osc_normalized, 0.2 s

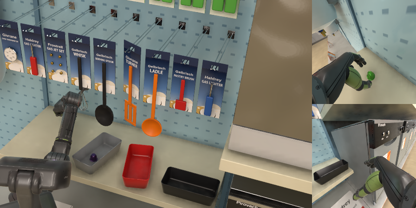R 467 -45 768, 40 64 -65, 91 -33 24, 96, tips 15 -12 123, 21 106 124, 4 106 125, -13 107 122, -28 104 102. L 333 832 684, 26 23 -94, 50 -86 -7, 54, tips 15 -12 124, 24 -82 125, 6 -81 125, -10 -40 66, -21 -39 60. Camera -50 -766 1802, 40 74 -54, 90 -44 6

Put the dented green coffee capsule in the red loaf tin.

[0.000, 0.000, 0.000, 0.000, 0.000, 0.000, -1.00, 0.000, 0.000, 0.000, 0.000, 0.000, 0.000, 0.000, 0.000, 0.000, 0.000, 0.000, 0.000, 0.000, 0.000, 0.000, 0.000, 0.000, -0.045, 0.000, 0.000, 0.000, 0.02, 0.000, -0.033, 0.003, 0.001, 0.031, -0.001, 0.000, 0.036, 0.000, 0.000, 0.000, 0.000, 0.000, 0.000, 0.000]
